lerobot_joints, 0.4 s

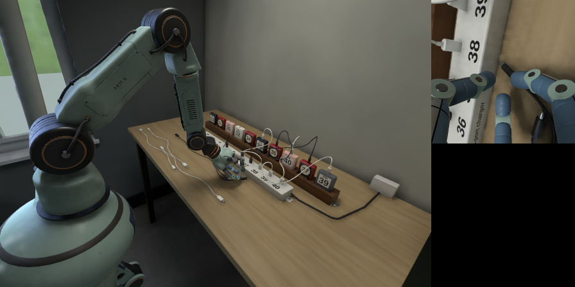R joints -2 40 127 -149 37 -6, 532 -56 40, 65 -28 -71, -65 29 -71, 20, tips 0 -18 147, 15 9 147, -16 9 146. Torso joints 314. Base. Camera 25 -560 556, 53 70 -48, 81 -59 3
{"j1.pos": -2.2, "j2.pos": 39.7, "j3.pos": 126.7, "j4.pos": -149.4, "j5.pos": 37.3, "j6.pos": -6.3, "grip.pos": 14, "thumb_x.pos": 0.0, "thumb_y.pos": -18.0, "thumb_z.pos": 146.6, "index_x.pos": 15.3, "index_y.pos": 8.9, "index_z.pos": 146.7, "middle_x.pos": -16.0, "middle_y.pos": 9.2, "middle_z.pos": 146.3, "t1.pos": 314.4, "forward.pos": 0.0, "left.pos": 0.0, "turn_left.pos": 0.0}

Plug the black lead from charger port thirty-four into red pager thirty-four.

{"j1.pos": -1.1, "j2.pos": 43.1, "j3.pos": 124.4, "j4.pos": -151.5, "j5.pos": 38.1, "j6.pos": -4.9, "grip.pos": 14, "thumb_x.pos": 0.0, "thumb_y.pos": -17.8, "thumb_z.pos": 146.4, "index_x.pos": 15.9, "index_y.pos": 9.0, "index_z.pos": 146.3, "middle_x.pos": -15.7, "middle_y.pos": 9.2, "middle_z.pos": 146.0, "t1.pos": 314.4, "forward.pos": 0.0, "left.pos": 0.0, "turn_left.pos": 0.0}
